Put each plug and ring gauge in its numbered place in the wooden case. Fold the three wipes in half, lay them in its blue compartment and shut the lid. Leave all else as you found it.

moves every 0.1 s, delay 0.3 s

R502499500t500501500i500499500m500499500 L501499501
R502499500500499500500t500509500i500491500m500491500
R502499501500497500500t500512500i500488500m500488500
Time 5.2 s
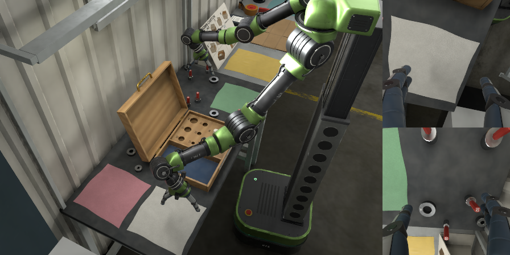C546 R513815666500600500404500529126t500425646i512574647m488574647e570729637 L486815439500600500596500471126t500575645i512426647m488426647e547739478

R503499501500493500500t500511500i500489500m500489500 L502499500
R503499501500489500500t500510499i500490499m500490499
R504498501500485500500t500511500i500489500m500489500
R504498502500482500500t500511500i500489500m500489500
R505497502500480500500t500512500i500488500m500488500
R505497502500479500500t500511500i500489500m500489500
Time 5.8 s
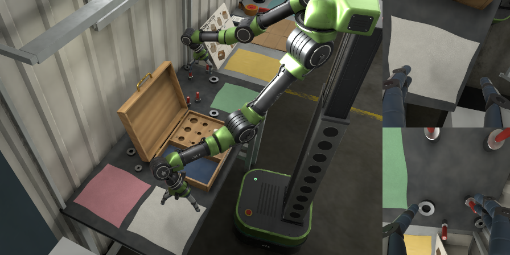C546 R513815666500600500402500521101t500440646i512558647m488558647e571730636 L486815439500600500596500471126t500575645i512426647m488426647e547739478

R505498502500479500500t500511500i500489500m500489500
R505498502500479500500t500511500i500488500m500488500
R505498502500479500500t500512500i500488500m500488500
R505498502500479500500t500501500i500499500m500499500
R504498502501479500500t500509498i500493499m500493499
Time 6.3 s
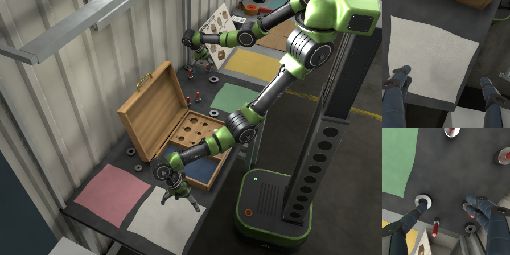C546 R515814667500600500400500495071t500455646i512543647m488543647e573733633 L486815439500600500596500471126t500575645i512426647m488426647e547739478

R504498502501478500500t500504500i500496500m500496500
R504498502500478500500t500510498i500492499m500492499
R505498503500479500500t500519495i500485497m500485497
R504498503500479500500t500505499i500496499m500496499
R504499503500479501500t500495502i500503501m500503501
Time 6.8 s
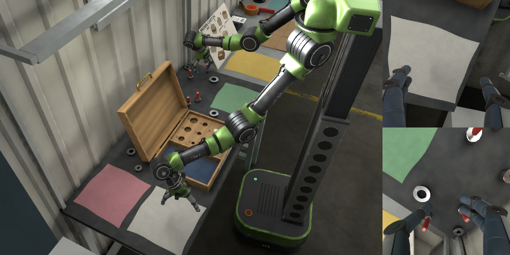C546 R516814668501600500408500461046t500468645i512532647m488532647e579739629 L486815439500600500596500471126t500575645i512426647m488426647e547739478

R504498503500479501500
R505499502500479500500t500493502
R505498503501478500500
R504498502501478500500
R504498503500479500500
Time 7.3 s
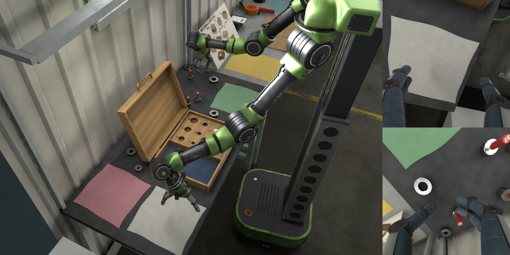C546 R517813669500600499422500437040t500471645i512528646m488528646e583743627 L486815439500600500596500471126t500575645i512426647m488426647e547739478

R504498502500479500500
R504499503500479500500
R504499503500479501500
R504499503500479501500
R505498503500479501500
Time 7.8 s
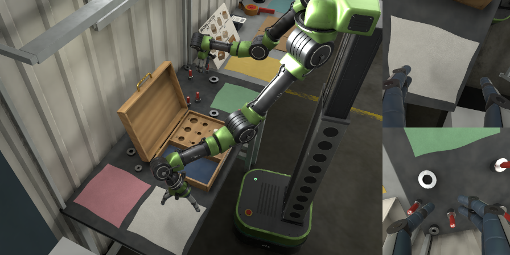C546 R518812670501600500446500416044t500469646i512530647m488530647e589747624 L486815439500600500596500471126t500575645i512426647m488426647e547739478

R505498502500478500500
R504498502500478500500
R504499502500479500500
R504498503501479501500
R504499503501479501500
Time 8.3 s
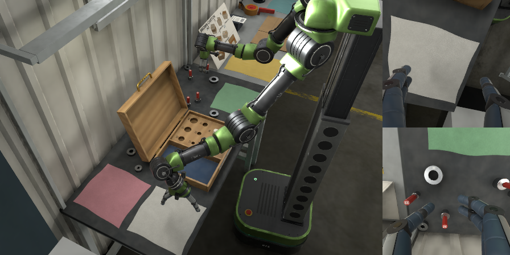C546 R519812671500600500474500403044t500469646i512530647m488530647e595750622 L486815439500600500596500471126t500575645i512426647m488426647e547739478

R504498503500479501500
R504498502500479500500
R504498503500479500500
R504499503500480500500
R504499503500481501500
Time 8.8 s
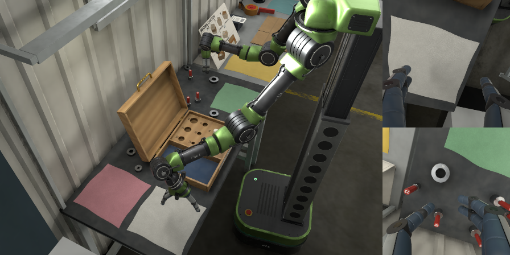C546 R520812672500600500506500400044t500469646i512530647m488530647e601753620 L486815439500600500596500471126t500575645i512426647m488426647e547739478

R503499502500485501500
R503499501500489500500
R502499501500494500500
hold
hold
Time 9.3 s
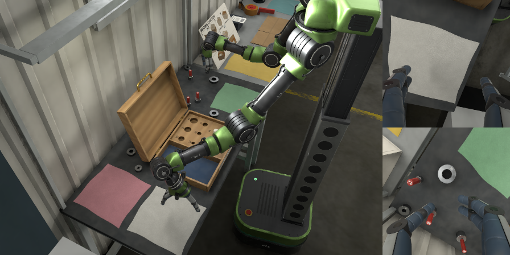C546 R522811672500600500534500406044t500469646i512530647m488530647e606755619 L486815439500600500596500471126t500575645i512426647m488426647e547739478

hold
hold
hold
R502499501
R503499501
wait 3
